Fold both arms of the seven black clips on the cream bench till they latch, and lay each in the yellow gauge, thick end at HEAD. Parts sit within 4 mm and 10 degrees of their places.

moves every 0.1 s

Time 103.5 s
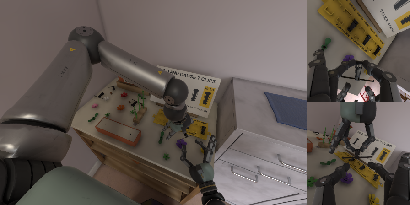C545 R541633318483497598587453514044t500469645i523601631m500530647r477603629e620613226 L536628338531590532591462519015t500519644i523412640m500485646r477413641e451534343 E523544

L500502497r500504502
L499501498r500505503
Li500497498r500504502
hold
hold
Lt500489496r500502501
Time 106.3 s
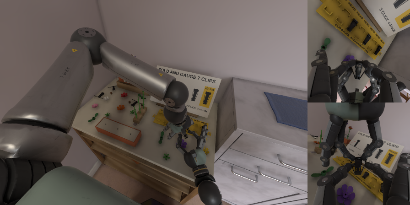C545 R538632331480496598589458516031t500474644i523598633m500523645r477599633e617614236 L536629338531589533591462518015t500518644i523414642m500485646r477420645e452534343 E523544

R499499501t500505499m500495499r500497502
Rt500506499i500499501m500494499r500497502
Rt500506499i500494504m500492498r500496503
R500499500t500507499m500491498r500495504
Rt500507499i500495503m500491498r500494504 Lt500480491m500531484r500501500
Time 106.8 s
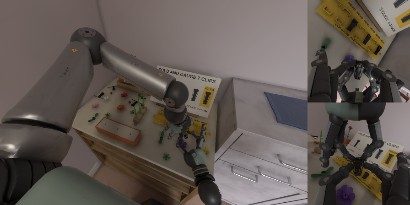C545 R537632331480496598589458516021t500479643i523592637m500518644r477592637e617614236 L536629337531589532591462518015t500518644i523414642m500485646r477420645e452534343 E523544

Rt500508498i500495503m500491498r500496502 Lt500486494i500498499m500522490r500502501
Rt500509498i500495503m500490498r500498501 Lt500490497m500515494
Rt500510498i500495503m500488497r500497502 Lr500502501
R499499500t500510497i500495503m500487496r500495503 Li500498499r500501500
Rt500508498i500497502m500490497r500496502 Lt500489496
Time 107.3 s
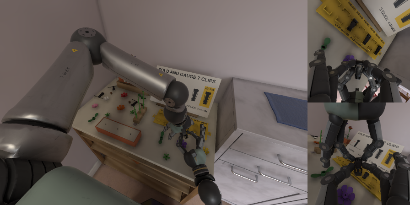C545 R537632331480496598589458516016t500482643i523586641m500515645r477587640e617614236 L536629337531589532591462518016t500519644i523412641m500485646r477422646e452534343 E523544

R500499499t500502499i500501500m500497499r500500499 Lt500488495m500517493
R500499498t500499500i500503498m500501500r500504498 Lt500485494m500521491
Rt500499500 Lt500487495m500519492r500501500
R500500497t500499500m500501500 Lt500489496m500515494
R500500494t500499500m500501500 L499499501
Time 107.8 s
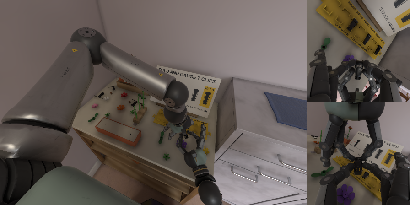C545 R538632331480496598589458516019t500480644i523588640m500517645r477590639e617614236 L536629337531589532591462518016t500519644i523413641m500485646r477423645e452534343 E523544

R501500491t500497500m500503500 L498500504500501501500r500499500
R502500485t500491500i500505497m500509500r500504497 L493504511501504503500
R503501479500500499500t500489501i500509494m500511501r500508494 L489509520503509507500
R506500473500501497500t500489500i500510494m500510501r500510492 L487513531504513511500
R508499472500502495500t500494501i500509494r500509493 L488516539504515513500t500488496m500517493
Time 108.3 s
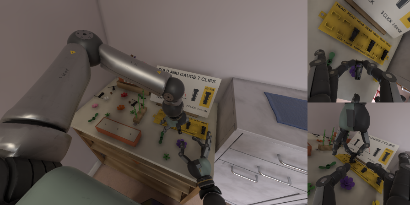C545 R541633320481497598588456515040t500469644i523597634m500527646r477597634e620614229 L531633349524592532596474503016t500519644i523413641m500485646r477422645e449536344 E523544

R505499482500502496500t500498501i500506495r500506495e503498491 L488517544504517513500t500486494m500521491e500503500
R501499494i500504497m500502501r500504497e501500501 L488516545504517513500t500483493m500524488
Rt500501500i500503497e500500502 L488515546503517513500t500481492m500528486
Ri500503498r500501499 L488515543502517513500t500479490m500531483
Ri500504496 L489511536502514511500t500477489m500534481
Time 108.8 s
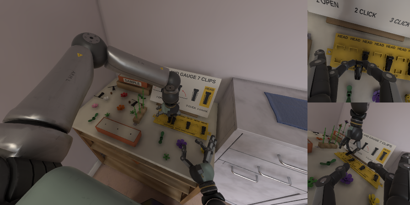C545 R542633317483497598587453514044t500468645i523601631m500530647r477602630e620613226 L525642373511594532596498471015t500518644i523413641m500485646r477422645e451538344 E523544

Ri500503497 L492506525502510508500
Ri500502498r500503497 L495502514501506505500
L496501506501503503500t500480491m500531484
Rr500504496 L498500502t500486494m500523489r500502501
R499500499 L499499500t500491497i500500499m500515494
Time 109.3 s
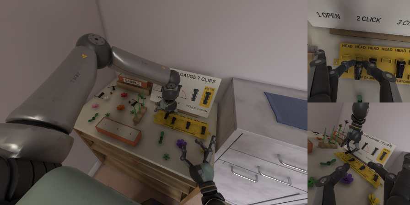C545 R541633317483497598587454514044t500469645i523603629m500530647r477600631e620613226 L523644379507594532593505464015t500518644i523413641m500485646r477423646e454538344 E523544

Lr500501500
Rr500502498 L499499499500501500500i500499499
Lr500499499
hold
L500500500500499500500
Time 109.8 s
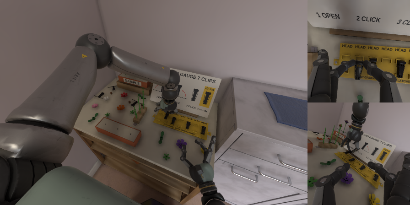C545 R541633317483497598587454514044t500469645i523603629m500530647r477599632e620613226 L523644379508594532593505463016t500519644i523417643m500485646r477423645e454538344 E523544

L501504502497498501500
L503508503494497502500
L502510502
L500510500
L499510498500500500500
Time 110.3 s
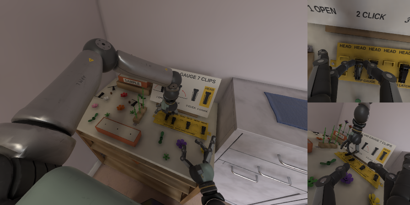C545 R541633317483497598587454514044t500469645i523603629m500530647r477599632e620613226 L524649380505596527594505465016t500519644i523417643m500485646r477423645e457541344 E523544

L499510499
L499507500
L499504499
L499502498
L498501497
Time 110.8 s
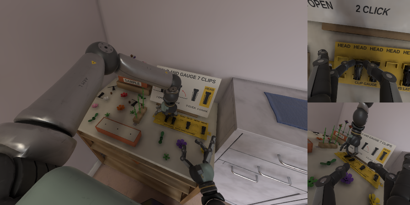C545 R541633317483497598587454514044t500469645i523603629m500530647r477599632e620613226 L524652380505596527594505465016t500519644i523417643m500485646r477423645e458544345 E523544

L498500496
L499501496t500491497i500495497m500513495
L499502498t500493498m500510497
L499503498
Lt500494498m500509497
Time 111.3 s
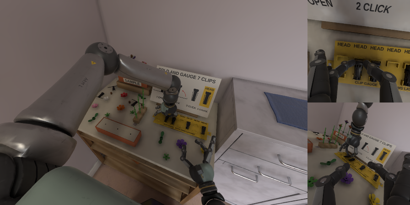C545 R541633317483497598587454514044t500469645i523603629m500530647r477599632e620613226 L523652380505596527594505466017t500519644i523413641m500485646r477423645e458544345 E523544

hold
Lt500494498m500508497
Lr500499500
Lt500496498m500506498
L499500498t500499500m500502500r500500501
L498499499t500501500m500499500r500501500
